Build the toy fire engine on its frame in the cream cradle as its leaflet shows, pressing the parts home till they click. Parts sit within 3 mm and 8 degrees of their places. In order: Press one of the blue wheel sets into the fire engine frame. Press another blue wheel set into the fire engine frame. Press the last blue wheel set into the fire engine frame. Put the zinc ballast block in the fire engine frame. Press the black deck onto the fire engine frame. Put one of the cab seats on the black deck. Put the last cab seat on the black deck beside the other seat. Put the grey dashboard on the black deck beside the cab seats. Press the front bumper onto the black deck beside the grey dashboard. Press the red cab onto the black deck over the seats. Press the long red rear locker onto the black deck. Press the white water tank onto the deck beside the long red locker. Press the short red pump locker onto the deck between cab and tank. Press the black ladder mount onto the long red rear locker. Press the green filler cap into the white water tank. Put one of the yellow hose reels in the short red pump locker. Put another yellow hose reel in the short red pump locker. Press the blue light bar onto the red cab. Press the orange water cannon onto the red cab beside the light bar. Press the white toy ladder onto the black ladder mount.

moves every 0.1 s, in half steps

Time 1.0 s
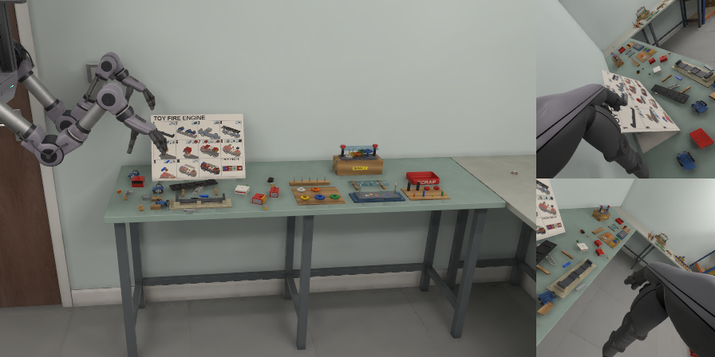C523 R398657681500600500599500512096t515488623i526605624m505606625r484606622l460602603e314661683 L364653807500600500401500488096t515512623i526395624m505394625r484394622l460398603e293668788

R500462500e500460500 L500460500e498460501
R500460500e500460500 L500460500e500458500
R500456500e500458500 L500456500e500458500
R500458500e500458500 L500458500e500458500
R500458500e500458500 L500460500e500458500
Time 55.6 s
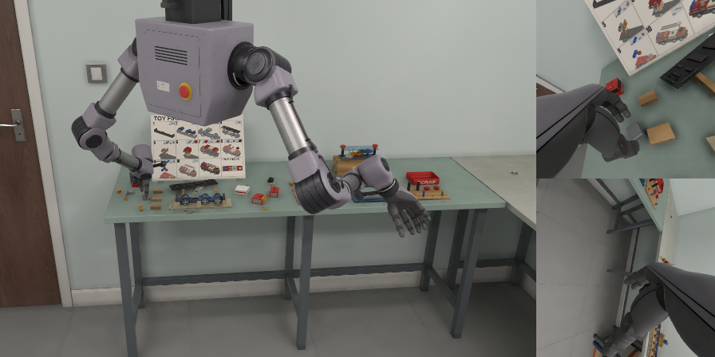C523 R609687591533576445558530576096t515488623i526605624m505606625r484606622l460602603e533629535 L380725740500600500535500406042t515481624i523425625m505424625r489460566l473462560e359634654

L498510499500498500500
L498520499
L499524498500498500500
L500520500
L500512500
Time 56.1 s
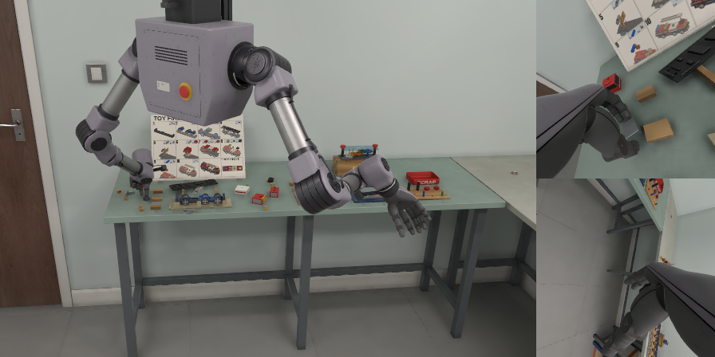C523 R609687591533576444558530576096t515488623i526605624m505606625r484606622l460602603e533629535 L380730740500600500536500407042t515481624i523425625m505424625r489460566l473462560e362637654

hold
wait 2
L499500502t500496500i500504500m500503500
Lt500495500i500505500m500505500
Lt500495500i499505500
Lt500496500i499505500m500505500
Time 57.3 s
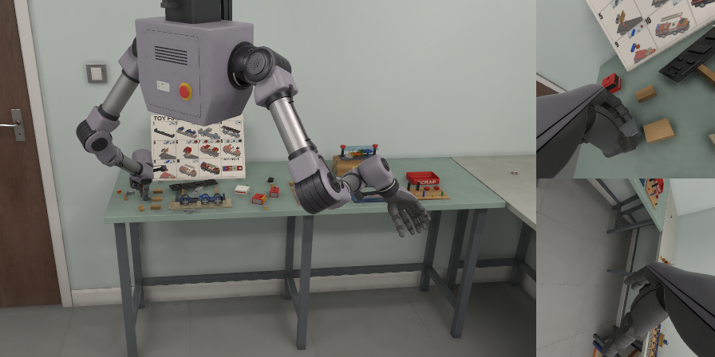C523 R609687591533576445558530576096t515488623i526605624m505606625r484606622l460602603e533629535 L380730740500600500536500407026t515475625i522435626m505434625r489460566l473462560e363637654

L500474500t501487497i499507498m500504498r500500498l500500499
L504452501502500499500t502474492i499513496m500509496r500500497l500500497
L514436498502502499500t503469488i499516495m500514494
L550434486506508498500i499512496m500512496r500500497
L587442475511512495500t499515506i501494503m500495504r500500502l500500502
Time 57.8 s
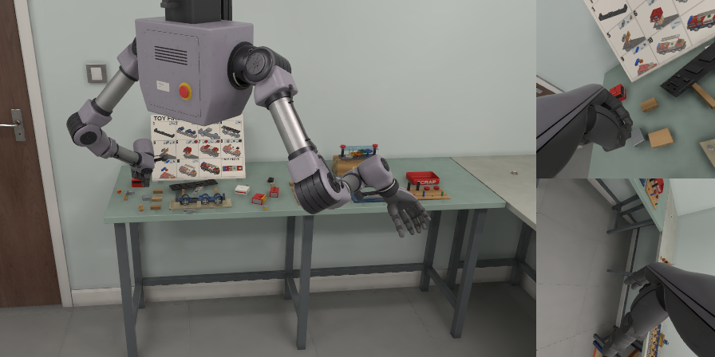C523 R609687591533576445558530576096t515488623i526605624m505606625r484606622l460602603e533629535 L384717740501600502534502406000t516452618i521445623m505446620r489460563l473462557e356631652

L606466470514514492500t499513506i500498502m500495505
L570488482t499510506i500500502m500498504
L527500494503504497500t499500502i500503501m500503501
L501500502t500496501i500505500m500505500
Lt500494500i499506500m500505500
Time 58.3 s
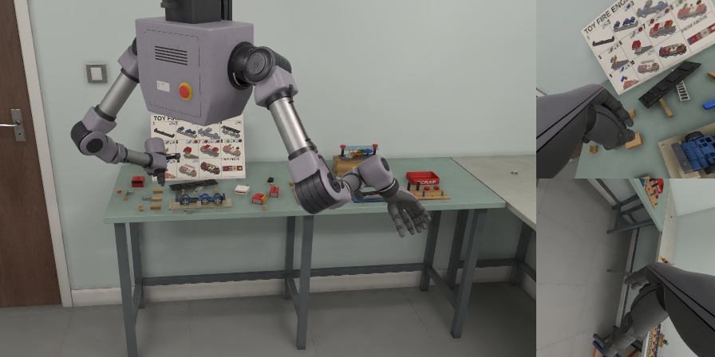C523 R609687591533576445558530576096t515488623i526605624m505606625r484606622l460602603e533629535 L399712736505599509528507404005t515464625i521444626m505443626r489460566l473462559e362636645

Lt500494500m500505500
Lt501490497i500506498m500505498
Lt502479491i499512495m500510495r500500497l500500498
Lt503478491i499512495m500510495
Lt502485494i499509496m500506497r500500497l500500497
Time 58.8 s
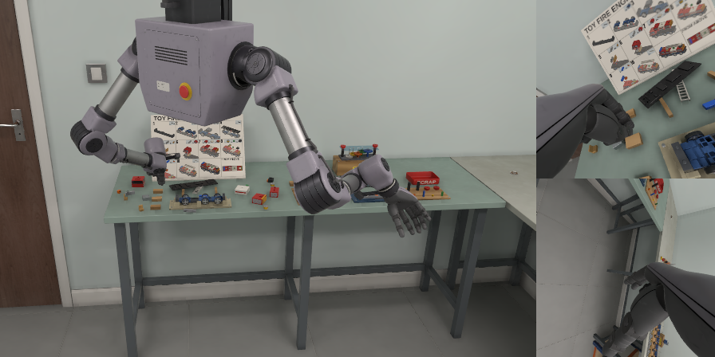C523 R609687591533576444558530576096t515488623i526605624m505606625r484606622l460602603e533629535 L399713736505599509528507404000t514456624i521448626m505450624r489460564l473462558e361635645

L496498501t502490495i499507497m500503498
L487492504498500501500t501502499i500496500m500493501r500500501l500500501
L467492507495498504500t500519501i502482501m500480502r500500503l500500502
L439506513491498505500t500526501i502477501m500480501l500500503
L424528518491498505500i502480500m500481501r500500502
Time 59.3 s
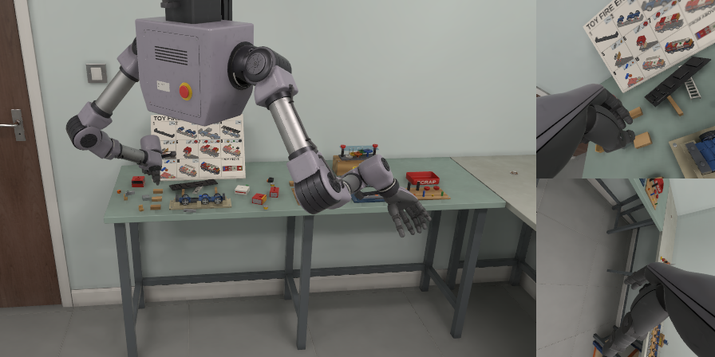C523 R609687591533576445558530576096t515488623i526605624m505606625r484606622l460602603e533629535 L392712737503600505529504404021t515470624i522434627m505435626r489460565l473462558e356631649

L426548517491498505500i501490499m500490500r500500501
L445556512493498504500
L473546506
L494532500499500502500t501500500i500501499
L499520498i500501500
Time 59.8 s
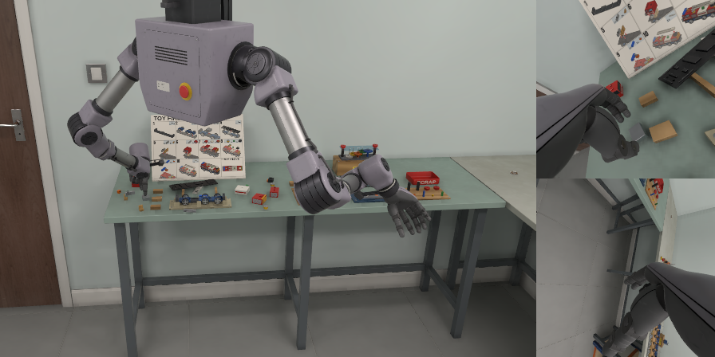C523 R609687591533576445558530576096t515488623i526605624m505606625r484606622l460602603e533629535 L380724740500600500529500404043t515482624i523424625m505425626r489460566l473462559e357632654

L500510500t500499500
hold
hold
hold
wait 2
L500510500500496500500
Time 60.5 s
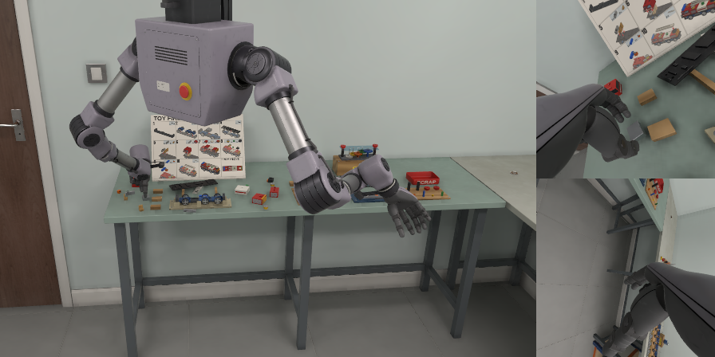C523 R609687591533576445558530576096t515488623i526605624m505606625r484606622l460602603e533629535 L380725740500600500529500404042t515482624i523425626m505425626r489460566l473462559e358633654

L501520502500492500500
L502524501
L502522499
hold
L500504500
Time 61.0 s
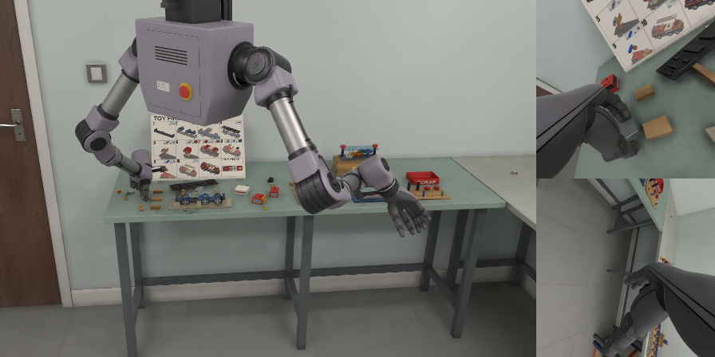C523 R609687591533576445558530576096t515488623i526605624m505606625r484606622l460602603e533629535 L380730740500600500533500406042t515482624i523425626m505425626r489460566l473462559e362637654

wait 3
L499500498t500497500i500504500m500504500
Lt500495500i499506500m500506500
hold
Lt500496500i499506500m500506500
L498500501t500496500i499506500m500506500
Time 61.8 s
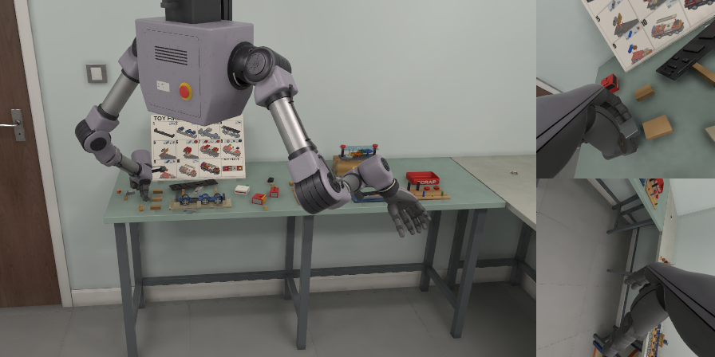C523 R609687591533576445558530576096t515488623i526605624m505606625r484606622l460602603e533629535 L380730740500600500533500405031t515477624i522431626m505431626r489460566l473462559e362637654

Li499506499m500506499
Lt500496500i499506499m500506499
Lt500499500i500502500m500501500
Lt501487497i500506499m500505498r500500499l500500499
Lt502475492i499511496m500510495r500500497l500500497
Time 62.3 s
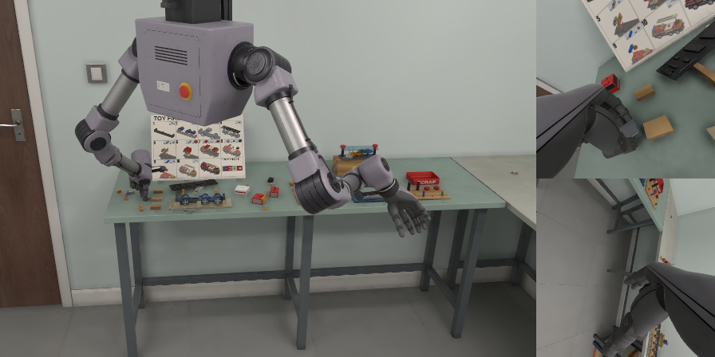C523 R609687591533576445558530576096t515488623i526605624m505606625r484606622l460602603e533629535 L380730740500600500533500405026t515476625i522435626m505435626r489460566l473462559e362637654

Lt503468488i499516494m500515493
Lr500500497
Lt504470489i499516495m500515494r500500497l500500498
Ll500500498
Lr500500497l500500498
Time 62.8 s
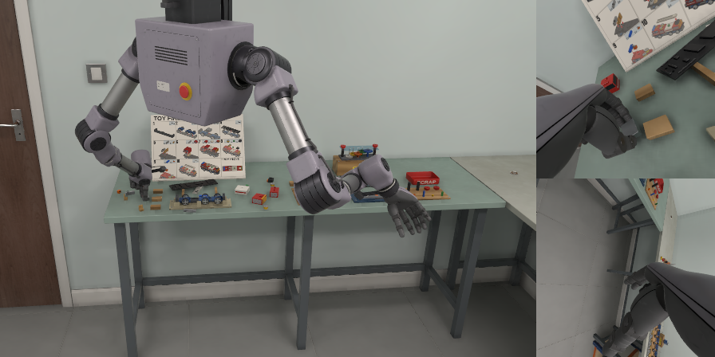C523 R609687591533576444558530576096t515488623i526605624m505606625r484606622l460602603e533629535 L380730740500600500533500405022t514473624i522436625m505436625r489460561l473462555e362637654

Li499517494r500499497l500499498
hold
Lr500499497l500499498
L500494500
L500482500
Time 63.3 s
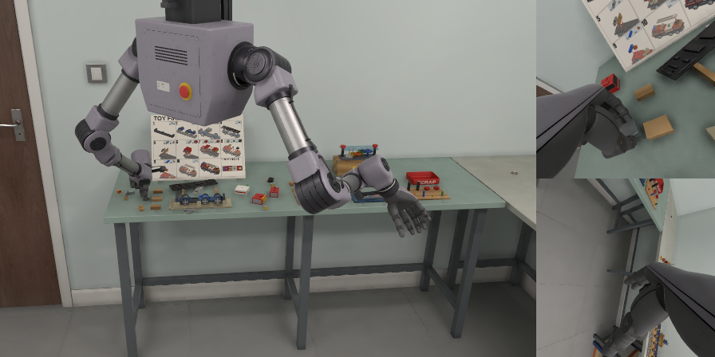C523 R609687591533576444558530576096t515488623i526605624m505606625r484606622l460602603e533629535 L380730740500600500533500406022t514473624i522436625m505436625r488459557l473461553e362636654

L502464499r500499499l500499498
L506442500502500499500
L531430493505502496500
L568434483509508495500
L602452473512512492500
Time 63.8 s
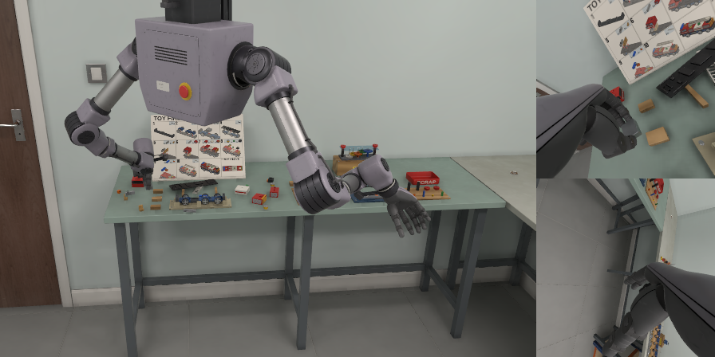C523 R609687591533576445558530576096t515488623i526605624m505606625r484606622l460602603e533629535 L384717739501600503532502405022t514473624i522436625m505436625r488458556l472460551e355631651

L622476469516514489500
L626494468516516489500
L626502468516516489500
L622512469516516489500
L613526472514514490500
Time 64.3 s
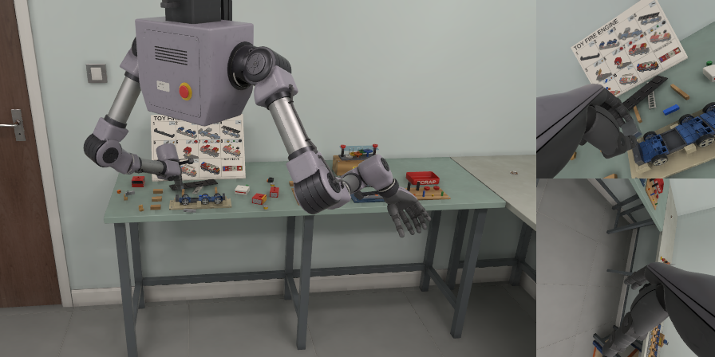C523 R609687591534576444558530576096t515488623i526605624m505606625r484606622l460602603e533630535 L420713730512598517518515403022t514473624i522436625m505436625r488458556l472460551e377643633

L580532481510510491500
L541532490
L512528497
L499522498499502498500
L500514500
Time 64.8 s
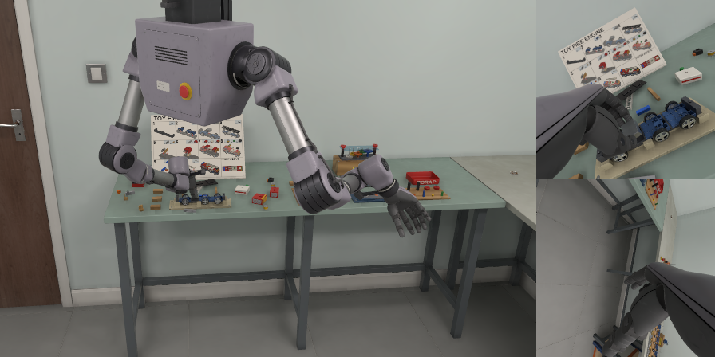C523 R609687591533576444558530576096t515488623i526605624m505606625r484606622l460602603e533629535 L432720728516596521514519403022t514473624i522436625m505436625r488458556l472460551e387646631

L500508500
hold
L498502501
Lt505470488r500499500
hold
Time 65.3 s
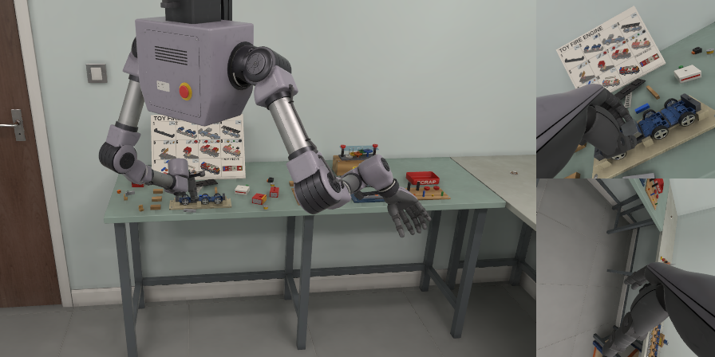C523 R609687591533576444558530576096t515488623i526605624m505606625r484606622l460602603e533629535 L431722728517596521514519403022t514473624i522436625m505436625r488458556l472460551e387646632

hold
hold
hold
hold
L501504504504504499500
L499510504506506498500
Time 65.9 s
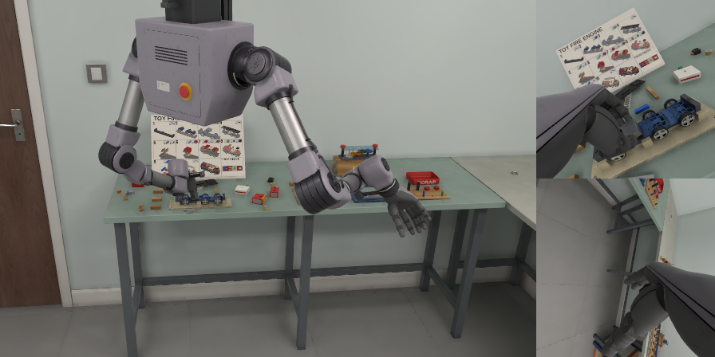C523 R609687591533576444558530576096t515488623i526605624m505606625r484606622l460602603e533629535 L432722728517596522512520403022t515473624i522436626m505436625r488457556l472460551e386646632

L496508499504506499500
L494504493500502500500
L496502495496500501500
L500502500495500504500
L501504504487500512500
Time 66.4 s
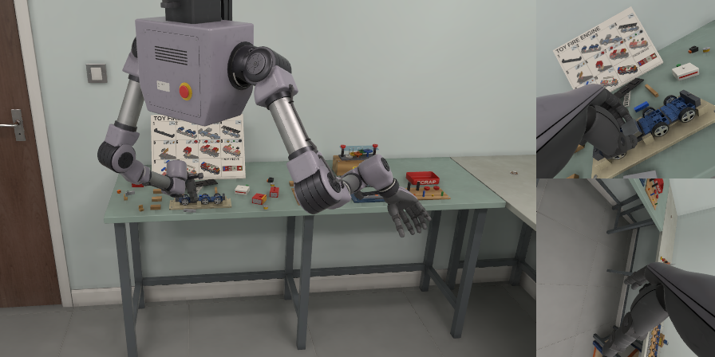C523 R609687591533576445558530576096t515488623i526605624m505606625r484606622l460602603e533629535 L431723728517596521511519402022t515473624i522436626m505436625r488457556l472460551e386646633

L504504507478500519500
L506504507474500520500
L506504507476500517500
L506504505483500513500
L505504503
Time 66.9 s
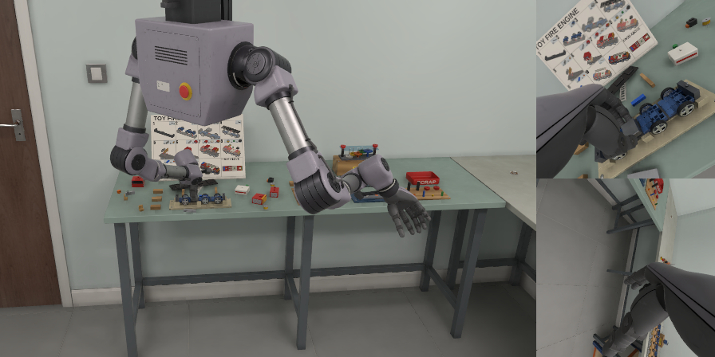C523 R609687591533576445558530576096t515488623i526605624m505606625r484606622l460602603e533629535 L432724729502600502509502400022t516473624i522436626m505437625r488457556l472460551e394650637

L502504501499500502500
hold
hold
L502502499t502477493i499513496m500510496
L502500499t500492498i500504499m500504499
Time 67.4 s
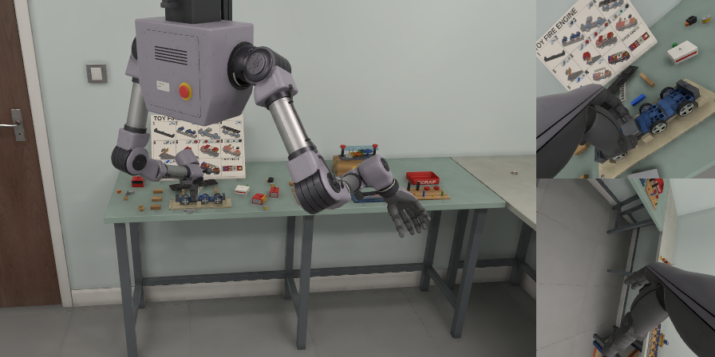C523 R609687591533576445558530576096t515488623i526605624m505606625r484606622l460602603e533629535 L432724729501600502509502400022t516474624i522436626m505437625r488457556l472460551e395650637

Lt500501500i500499500m500499500
hold
Li500499500m500499500
L500498500t501500500i500499500m500499500
L500488500t500502500i500497500m500497500
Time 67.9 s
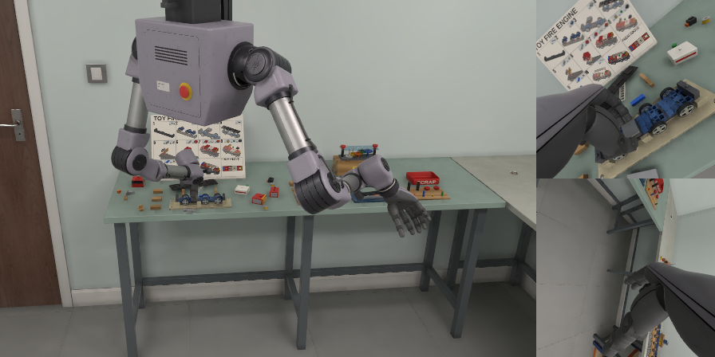C523 R609687591533576444558530576096t515488623i526605624m505606625r484606622l460602603e533629535 L432724729501600502509502400027t515476624i522434626m505435625r488457556l472460551e395650637

L500478500t500505500i501492500m500492500r500501503l500501502
L500472500i501493500m500493500r500502506l501502505
L500474500t500502500i500496500m500496500r500503507l501502507
L500482500t500499500r500502506
Lr500501504l500500504
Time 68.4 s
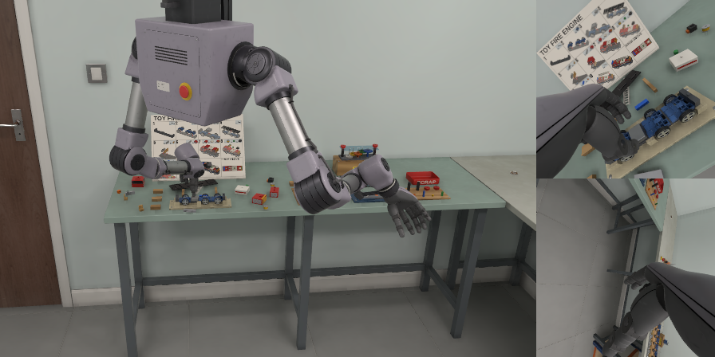C523 R609687591533576444558530576096t515488623i526605624m505606625r484606622l460602603e533629535 L432718729501600502509502400037t516480624i523427626m505428625r489460564l473462558e394649635

Lr500500503
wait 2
Lt499503501i500495501m500504498
Lt499513502i501485502m500517487
Lt499525501i502475501m500527469
Lt500528498i502474498m500524460
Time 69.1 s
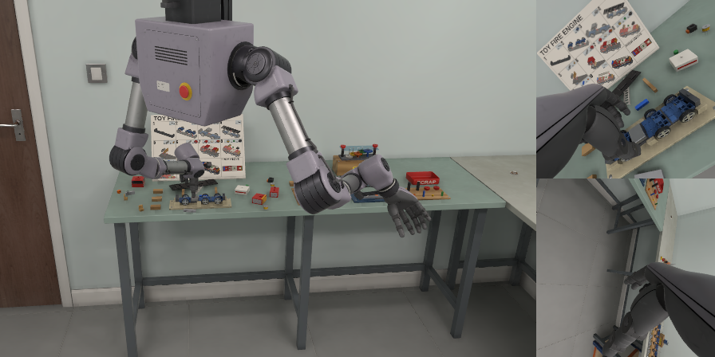C523 R609687591533576445558530576096t515488623i526605624m505606625r484606622l460602603e533629535 L432718729501600502509502400043t515486626i524418628m505439618r489460566l473462559e394649635

Lt501521497i502483497m500512466
hold
Li500497499m500501493
Lm500500495
L501498502t500499500i500502500
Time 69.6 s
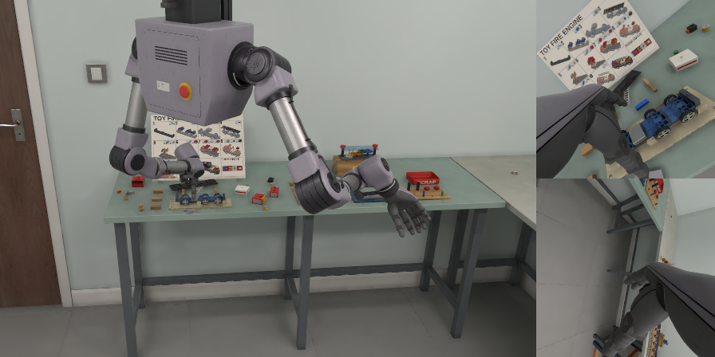C523 R609687591533576444558530576096t515488623i526605624m505606625r484606622l460602603e533629535 L432718729501600502509502400070t515512623i526396625m505457578r489460566l473462559e394649635

L498492509500506500500t500496501i500506501
L500486521498514501500t500492501i499508501
L498486542498528501500t499490501i499508500
L498490565498540501500t500489500i500504498
L498496586498552501500t500490496
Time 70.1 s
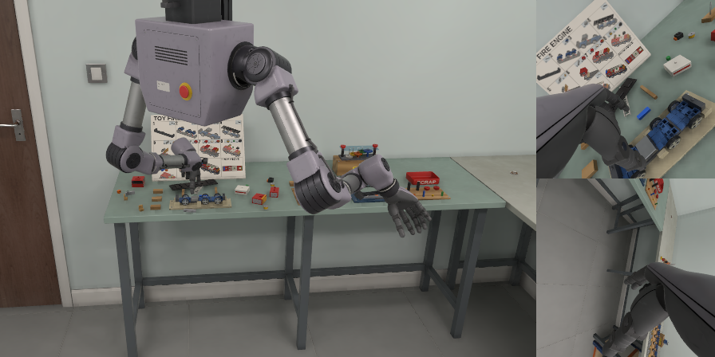C523 R609687591533576444558530576096t515488623i526605624m505606625r484606622l460602603e533629535 L432716737501600500489501401053t515501624i524409627m505457574r489460566l473462559e388649644

L498500594497558503500t500489491i500503497
L497500599497562503500t500489487i500506494
L498500601499564502500t500490487i499509489
L497506597499562502500t500496493i499510486
L498514594498560501500t500496496i500506491
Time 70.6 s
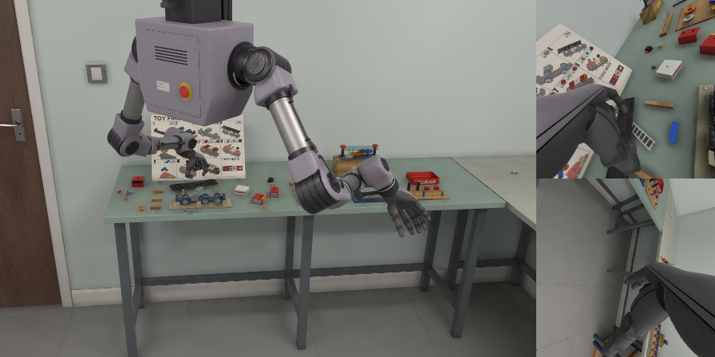C523 R609687591533576445558530576096t515488623i526605624m505606625r484606622l460602603e533629535 L431716761498600499442498418033t515485610i524418617m505457574r489460566l473462559e383646675

L499528577498550501500t500495498i500504500m500500499r500500499
L500540556500538500500t500500499i500500499m500499500r500500501
L501540527500522500500t500498500i500501499r500500501
L502530506t500493499i499508496m500500498r500500498l500500499
L499522498t500500501i500499498m500500501r500500499l500500501
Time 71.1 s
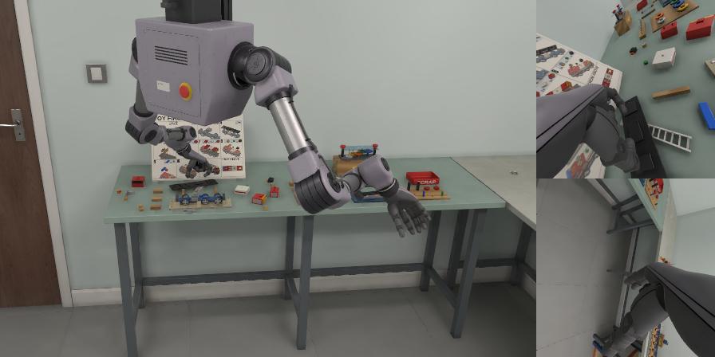C523 R609687591534576445558530576096t515488623i526605624m505606625r484606622l460602603e533629535 L431725776497600499418497443025t515481608i523425611m505456574r489460566l473462559e393643694

L499512498t500501500i500501499m500500501
L500504500t500505501i500497500r500500501l500500501
Lr500500501
Lt500501500
hold
hold
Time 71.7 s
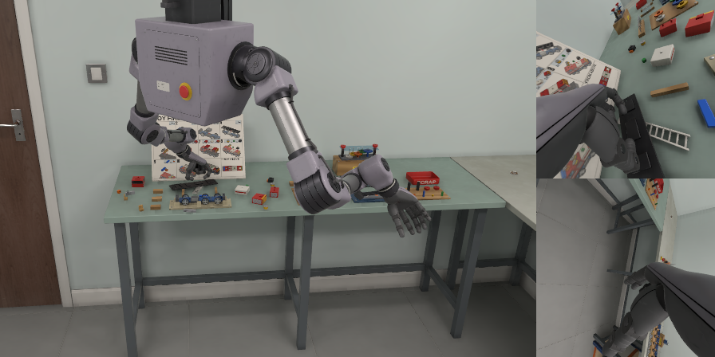C523 R609687591533576444558530576096t515488623i526605624m505606625r484606622l460602603e533629535 L431727776497600499418497442028t515483609i524424610m505456575r489460566l473462560e394643694

L500512500502498499500
L500522500
L500524500
L500520500
L500512500
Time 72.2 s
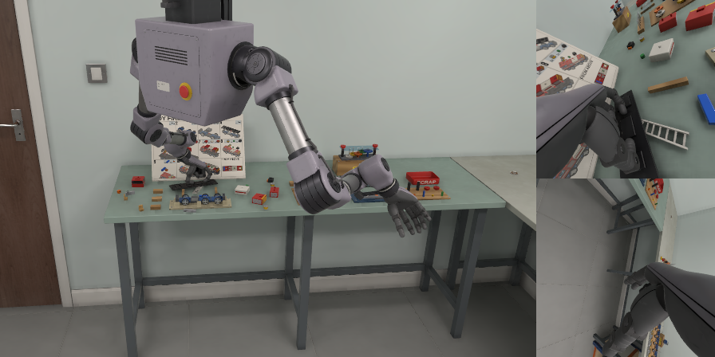C523 R609687591533576445558530576096t515488623i526605624m505606625r484606622l460602603e533629535 L431731776497600500419498442027t515483608i524424610m505456575r489460566l473462560e397643695

hold
hold
L498504499t500497500i500502500
L497504497t500493500i500505500
hold
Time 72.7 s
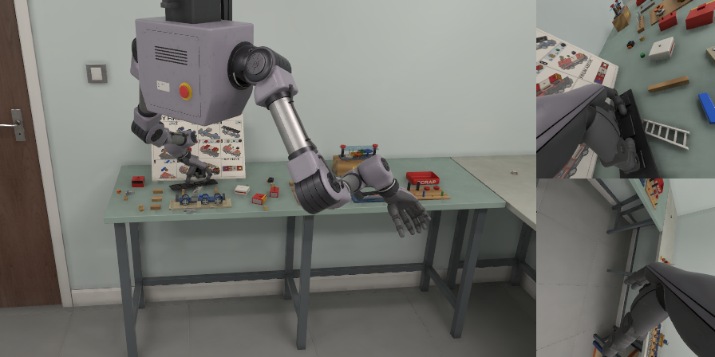C523 R609687591533576445558530576096t515488623i526605624m505606625r484606622l460602603e533629535 L430731776497600499419497442025t516481608i523426609m505456575r489460566l473462560e397643695

Li500505500
Li500505500
L498502499i499505500
L498494499i500499500
L498486499i500504498m500500499r500500499l500500499
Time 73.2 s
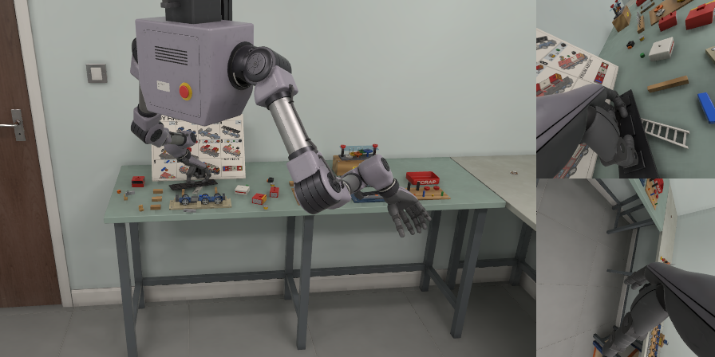C523 R609687591533576445558530576096t515488623i526605624m505606625r484606622l460602603e533629535 L430731776497600500419497442018t515477608i523432610m505456575r489460566l473462560e397643695

L499474498t500499499m500500497r500500498l500500498
L501460498t500497499i499506498r500500497l500500497
L506448477502506499500t500496499i499505499m500500497r500500497
L513440452501512498500t500500501i500499502m500500502r500500502l500500502
L522454417499518498500t500498501i500501502
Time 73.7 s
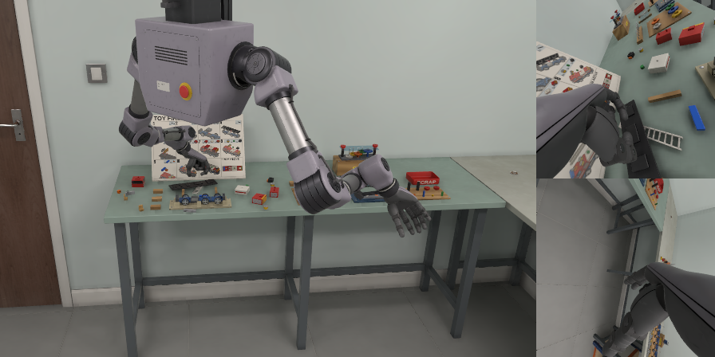C523 R609687591533576445558530576096t515488623i526605624m505606625r484606622l460602603e533629535 L431720771498600501416498445011t516473607i522437608m505456572r489460563l473462557e386643688

L528472396499522498500t500497501i500503502l500500502
L520492424t500496500
L508500471498506499500t500495500i500505500
Lt500496500i500505500
Li500505500
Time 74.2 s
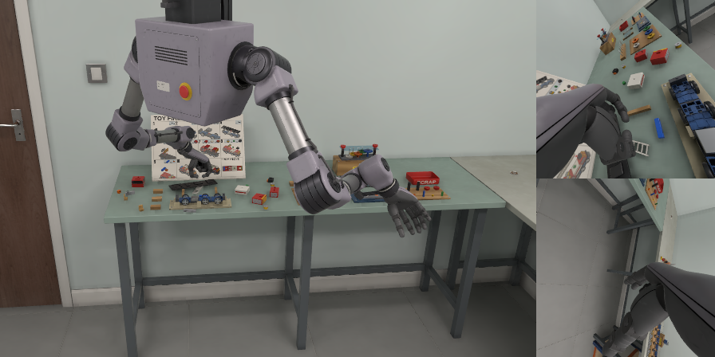C523 R609687591533576445558530576096t515488623i526605624m505606625r484606622l460602603e533629535 L436716757498600501411499454004t516468609i522442610m505456574r489460566l473462559e380644678

Lt500497500i500505500
Lt500497500i500505500
Lt500496500i500505500
Lt500496500
L499498502t500500499i501494500
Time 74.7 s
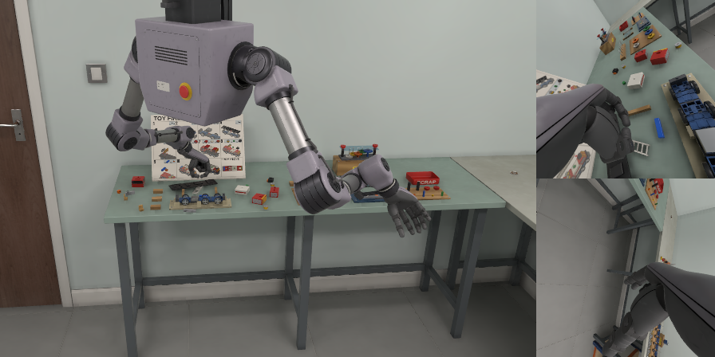C523 R609687591533576445558530576096t515488623i526605624m505606625r484606622l460602603e533629535 L435716757498600500411499454000t516464609i521449610m505456574r489460566l473462559e380644678

L496490514500498500500t500505500i501489500
L492486531500494500500t500509500i501486500
L484496561498488501500t499512502i501488500
L479512579498484501500t500511501i501489500
L481536578498484501500t500512501i501489500
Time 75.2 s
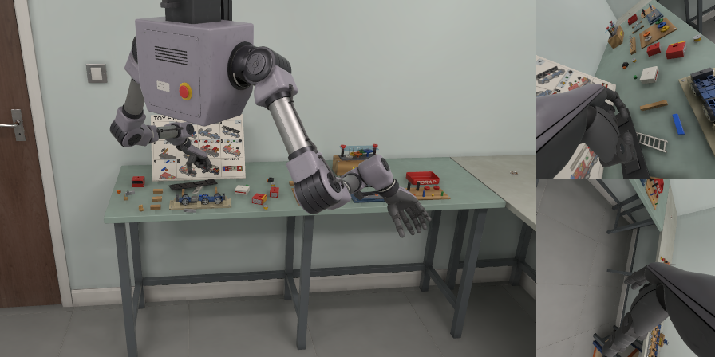C523 R609687591533576444558530576096t515488623i526605624m505606625r484606622l460602603e533629535 L433715766498600499414498449013t515473609i523434610m505456574r489460566l473462559e383642686

L484552561500486500500
L494548529500492500500t500505499
L498536507
L499522498t500500499
L500510500
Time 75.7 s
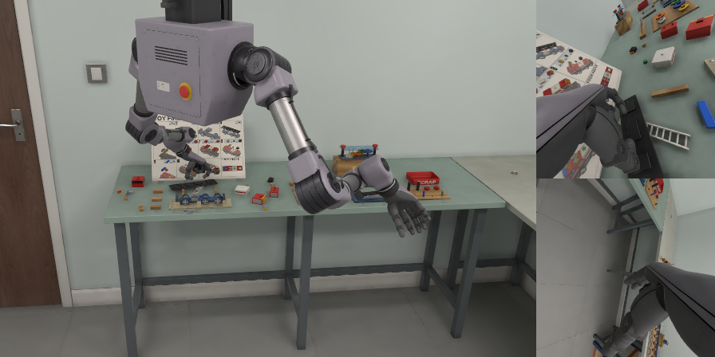C523 R609687591533576444558530576096t515488623i526605624m505606625r484606622l460602603e533629535 L430726776499600498419498442028t515483609i523425610m505456574r489460566l473462559e393642694

hold
L500502500
hold
hold
hold
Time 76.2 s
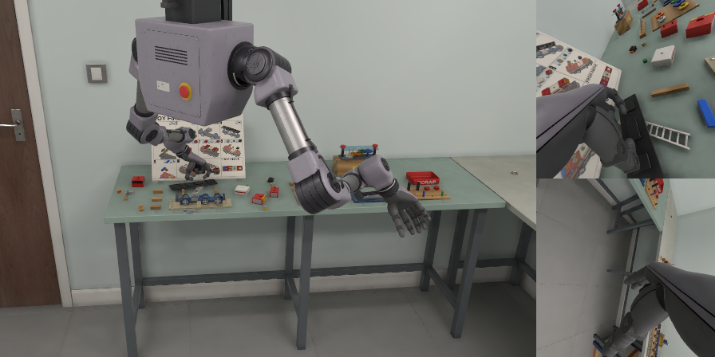C523 R609687591533576445558530576096t515488623i526605624m505606625r484606622l460602603e533629535 L430727776498600498419498442027t515483609i523425610m505456574r489460566l473462559e393642694

L498510501
L498522499
L499526498502500499500
L502522499
hold
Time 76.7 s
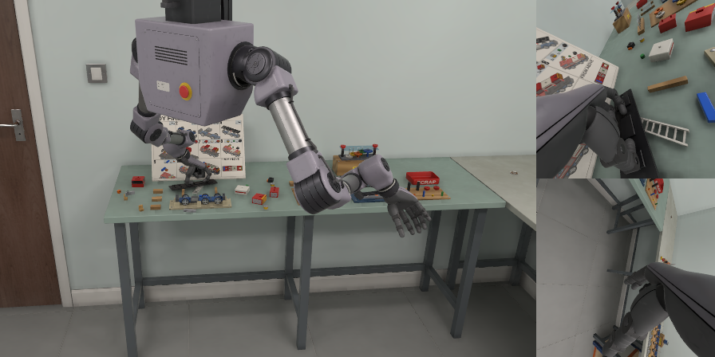C523 R609687591533576444558530576096t515488623i526605624m505606625r484606622l460602603e533629535 L430731776499600499419498442028t516483608i523425610m505456574r489460566l473462559e396642696

L500506500
hold
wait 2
L499504496t500496501i500502500
Lt500493500i500505500
L497504497
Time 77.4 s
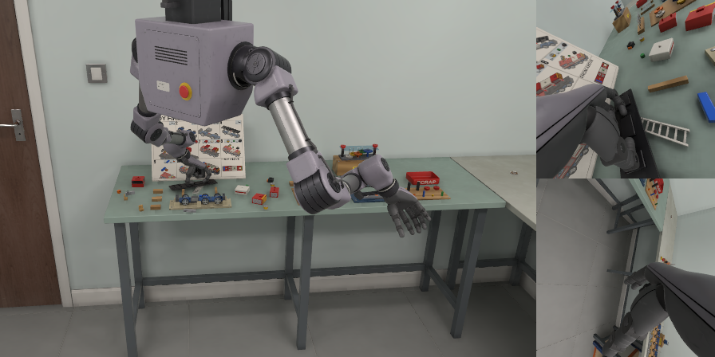C523 R609687591533576445558530576096t515488623i526605624m505606625r484606622l460602603e533629535 L430731776498600499419498442023t515480608i523428610m505456574r489460566l473462559e397642696

Li500505500
Li500505500
L499502498i500505500
L499496498t500498500i500499500
L499486496t500499500i500503499
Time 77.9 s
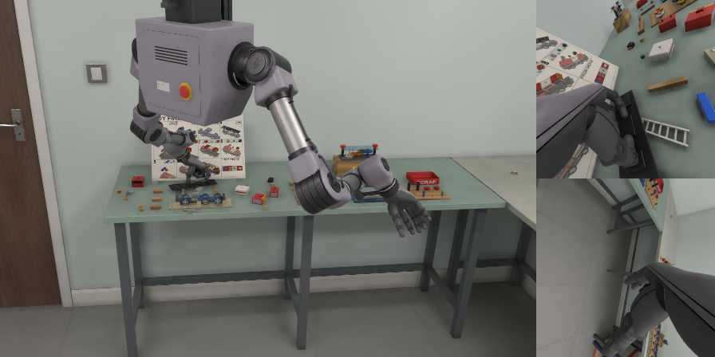C523 R609687591533576445558530576096t515488623i526605624m505606625r484606622l460602603e533629535 L430731776498600499419498442018t515477608i523432610m505456574r489460566l473462559e396642695

L499472498t500498499i499504498m500500498r500500498l500500499
L501462496500502500500t500497499i499506498m500500497r500500497l500500498
L506448477500506500500t500496499i499506498m500500497l500500497
L513438452500510500500t500499501i500501501m500500502r500500502l500500501
L522454419499518498500t500497501i500503502
